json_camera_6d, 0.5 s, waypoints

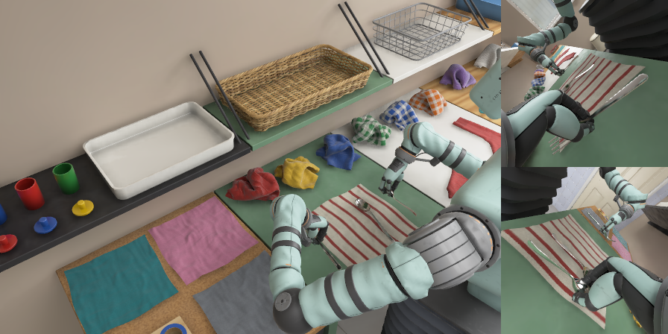R 441 80 1394, 4 76 65, -85 36 -38, 1, tips 13 29 104, 18 42 105, 3 43 105. L 188 211 1248, 4 76 65, -82 39 -41, 0, tips 13 -35 102, 17 -42 104, 4 -44 104. Base. Camera 1028, -4 -76 -65
{"right": {"position": [0.441, 0.080, 1.394], "rotation": [0.523, 0.536, -0.663, -0.852, 0.365, -0.377], "gripper": 0.001, "thumb": [0.013, 0.029, 0.104], "index": [0.018, 0.042, 0.105], "middle": [0.003, 0.043, 0.105]}, "left": {"position": [0.188, 0.211, 1.248], "rotation": [0.566, 0.516, -0.643, -0.823, 0.393, -0.409], "gripper": 0.000, "thumb": [0.013, -0.035, 0.102], "index": [0.017, -0.042, 0.104], "middle": [0.004, -0.044, 0.104]}, "base": [0.000, 0.000, 0.000]}

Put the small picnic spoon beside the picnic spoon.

{"right": {"position": [0.409, 0.112, 1.368], "rotation": [0.520, 0.536, -0.664, -0.853, 0.363, -0.375], "gripper": 0.000, "thumb": [0.014, 0.038, 0.101], "index": [0.017, 0.037, 0.103], "middle": [0.004, 0.041, 0.104]}, "left": {"position": [0.203, 0.199, 1.256], "rotation": [0.598, 0.498, -0.628, -0.801, 0.412, -0.435], "gripper": 0.000, "thumb": [0.014, -0.039, 0.101], "index": [0.017, -0.038, 0.102], "middle": [0.004, -0.044, 0.103]}, "base": [0.000, 0.000, 0.000]}
